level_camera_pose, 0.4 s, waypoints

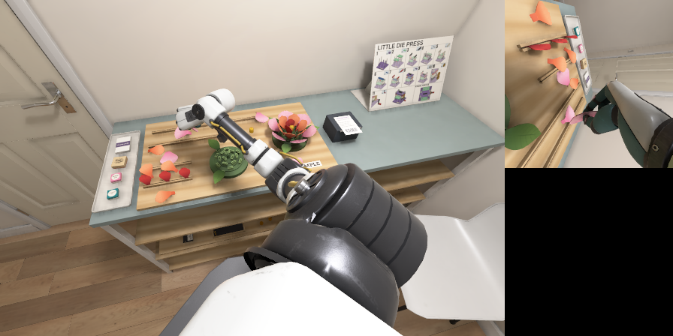R -239 544 615, -25 76 60, -93 -2 -36, 0, tips 13 38 123, 17 49 124, 6 45 63, -10 43 56, -22 41 51. Base. Head -53 53. Camera 691, 0 79 61, 100 0 0
R440636404475576560407498464000t500500500i500500500m500500500r500500500l500500500 B500500500 E500500

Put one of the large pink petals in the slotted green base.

R439638407476577559407498464000t506513495i502488495 B499502496
